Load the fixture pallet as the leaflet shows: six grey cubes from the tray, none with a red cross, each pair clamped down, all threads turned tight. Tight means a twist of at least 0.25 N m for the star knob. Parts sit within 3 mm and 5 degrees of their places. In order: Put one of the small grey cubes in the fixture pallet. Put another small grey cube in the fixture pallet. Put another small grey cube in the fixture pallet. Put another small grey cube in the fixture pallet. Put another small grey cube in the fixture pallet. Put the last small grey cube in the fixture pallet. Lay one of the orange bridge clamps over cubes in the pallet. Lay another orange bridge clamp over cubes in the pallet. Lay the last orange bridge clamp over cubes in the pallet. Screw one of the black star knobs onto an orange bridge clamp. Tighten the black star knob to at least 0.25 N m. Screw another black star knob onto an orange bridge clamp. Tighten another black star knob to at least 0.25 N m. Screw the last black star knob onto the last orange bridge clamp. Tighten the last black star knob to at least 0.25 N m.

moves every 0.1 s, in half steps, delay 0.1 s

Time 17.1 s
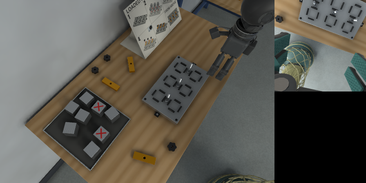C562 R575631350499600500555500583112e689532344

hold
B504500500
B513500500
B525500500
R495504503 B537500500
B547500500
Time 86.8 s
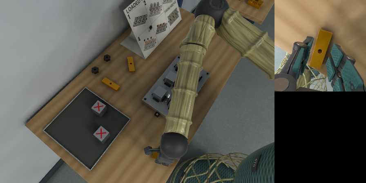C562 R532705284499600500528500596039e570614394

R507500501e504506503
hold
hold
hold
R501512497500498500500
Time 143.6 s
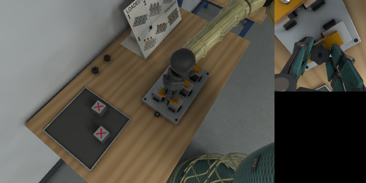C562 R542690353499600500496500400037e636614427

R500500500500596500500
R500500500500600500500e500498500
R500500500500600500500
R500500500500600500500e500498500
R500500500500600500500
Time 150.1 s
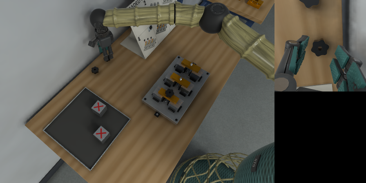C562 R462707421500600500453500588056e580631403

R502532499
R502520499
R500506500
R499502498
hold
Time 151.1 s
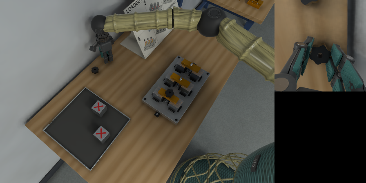C562 R462713421500600501452500588037e579634403

hold
R502480499
R509460495500494500500
R539450479498474501500
R572454462497454499500e577470552
R596462454499438498500e599476559
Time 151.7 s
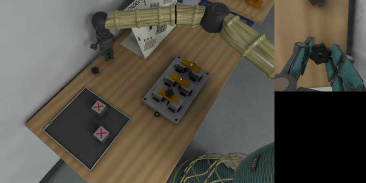C562 R468705418499600501442499581037e589627410

R605470447499430498500e601478555
R608474443496428497500e602480548
R611472444496428497500e598482541
R612472443498426496500e597482534
R612472447498426496500e597484530
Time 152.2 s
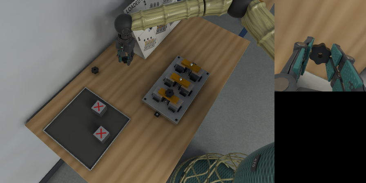C562 R496697404499600501404499529037e617621423

R614474463498428496500e600488526
R617472481498428496500e608494524
R622474492498428496500e615498521
R622474496496428497500e614498514
R622474495498428496500e618504510
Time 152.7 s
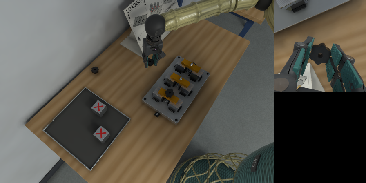C562 R528690398499600501407500463037e647620429

R622474495499426498500
R624474495499426498500
R622474496499428498500
R615480496500432496500e613516488
R602486496500438496500
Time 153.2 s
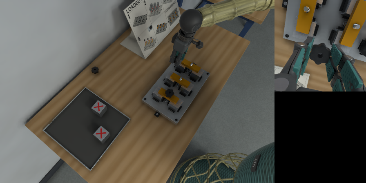C562 R561683397499600500451500413037e680622428

R573498497498454496500
R546506498499472498500
R521512498499486498500
R506510499
R500506500
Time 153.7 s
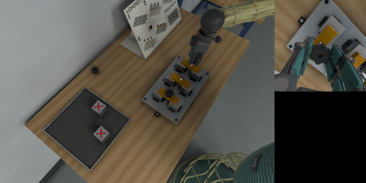C562 R575684397500600500480500402037e692624426

hold
hold
hold
R500502500
R502504499
R502504499
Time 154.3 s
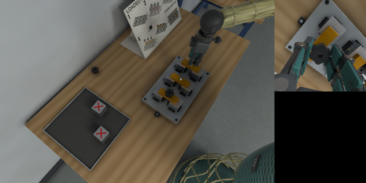C562 R575685397500600500480500402037e692624426

R500502500
R500502500
hold
hold
hold
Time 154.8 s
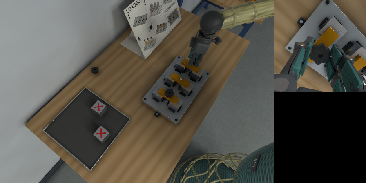C562 R575686397500600500480500402037e692625425

R499504498
R499510498
R500514500
R500512500
hold
hold
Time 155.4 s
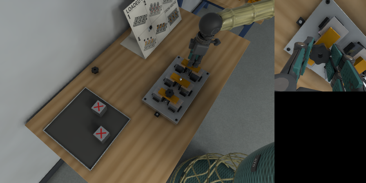C562 R576688397500600500480500402037e692625426

R499502498500540500500
R499502498500580500500
R499502498502596499500e498502501
R500502500502600499500
R500502500502602499500
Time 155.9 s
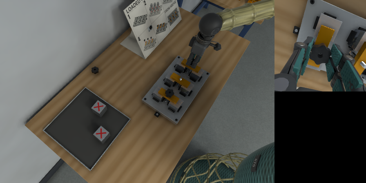C562 R576688397500600500430500428037e692625426

R498502501502602499500e501504502
R498502501502600499500
R500502500502600499500
R501502502502602499500
R501502502502602499500
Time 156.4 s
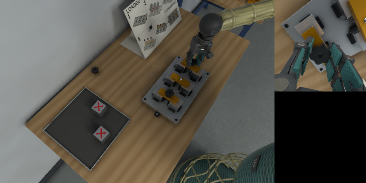C562 R575688397500600499401500515037e692625425

R501502502502600499500e496504500
R501502502502600499500
R501502502500602500500
R501502502499602498500
R503502501499600498500e500504500
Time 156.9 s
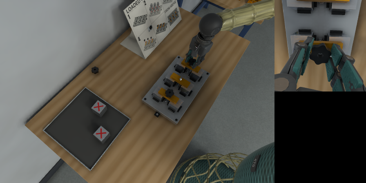C562 R575688397499600500455500589037e692624425

R503502501500600500500
R503502501499602498500
R503502501499602498500
R503502501499600498500e503504501
R504502498499602498500
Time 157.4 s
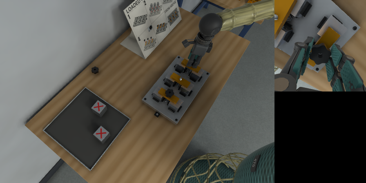C562 R575688397499600500546500589037e692625425

R504502498499602498500
R504502498499600498500
R504502498500600500500e502502499
R504502498500600500500
R504502498500600500500
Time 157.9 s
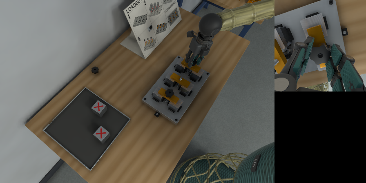C562 R575689397499600501599500514037e692625425

R503502496500600500500e503504501
R501502497500602500500
R501502497500602500500
R501502497500574500500
R501502497500534500500
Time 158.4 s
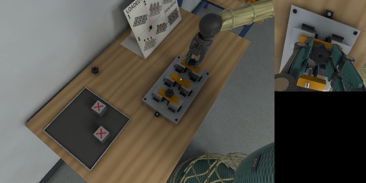C562 R575689397500600501571500430037e692624426

hold
hold
R499498498500500500500
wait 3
R499500498500498500512
R501502497500490500500
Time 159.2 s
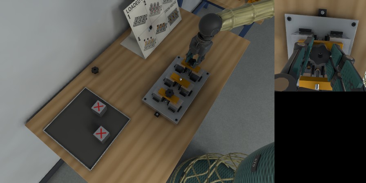C562 R575689397500600500565500424037e692624426

R501502497500456500500
R499500498500420500500
R499498498500402500500
R499498498500400500500e500506500
R499500498500400500500
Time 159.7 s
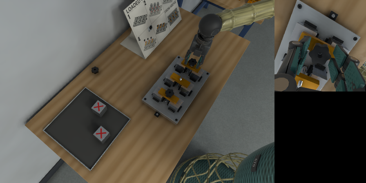C562 R575689397500600501597500475049e692624426

R500500500500398500500
R500498500500398500500
R499498498499400498500e498504501
R499500498499400498500
R499500498500400500500
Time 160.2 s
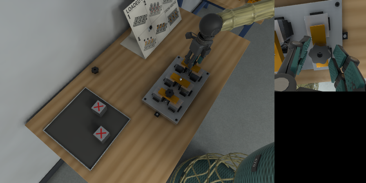C562 R575689397500600500577500564049e692625426

R500500500500400500500
R499500498500400500500
R499498498500400500500e500502500
R500498500500400500500
R500500500500400500500
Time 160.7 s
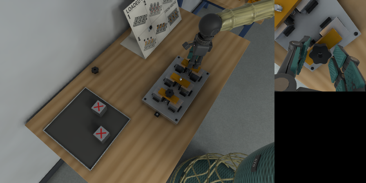C562 R575689397500600500493500600049e692624425

R499500498500400500500e498504501
R499500498500398500500
R500500500500398500500
R500498500500400500500
R499498498500400500500e496504500
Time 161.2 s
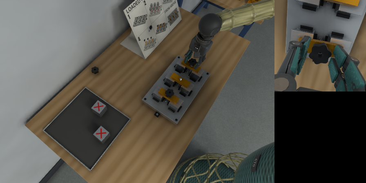C562 R575689397500600500415500552049e692624426

R499500498500400500500
R499500498500400500500
R499498498500400500500
R499498498500400500500e503504501
R500500500500400500500
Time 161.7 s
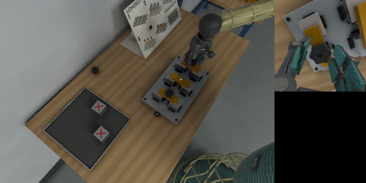C562 R575689397500600500408500462049e692624426

R500500500500400500500
R499498498500410500500
R499498498500426500476e500504500
R499500498500454500500
hold
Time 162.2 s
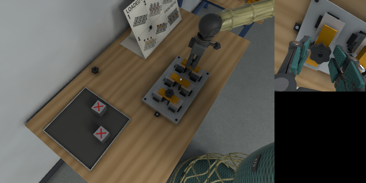C562 R575689397500600500464500407038e692625426

R499500498500512500500
R499500498500538500500
R499500498500566500500
R499500498500586500500
R499500498500596500500e500502500
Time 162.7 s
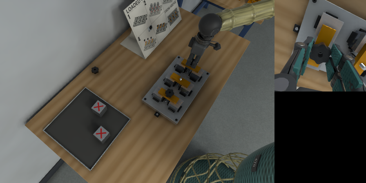C562 R575689397500600500436500423036e692624426

R499500498500600500500
R499500498500602500500
R499500498500600500500e496502500
R499500498500600500500
R499500498500602500500
